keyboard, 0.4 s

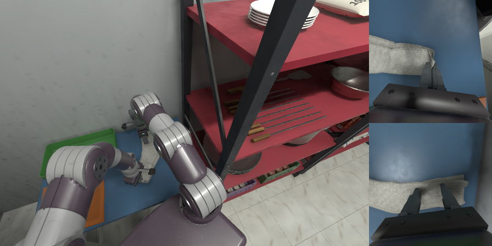R -238 788 553, 1 100 0, -32 0 95, 50. L -225 777 293, 0 100 5, -25 5 -97, 5. Base. Camera 1624, 0 76 65, 100 0 0

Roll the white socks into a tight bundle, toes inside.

R> r9 w1 L> d42 r7 w13 k3 q17 x5
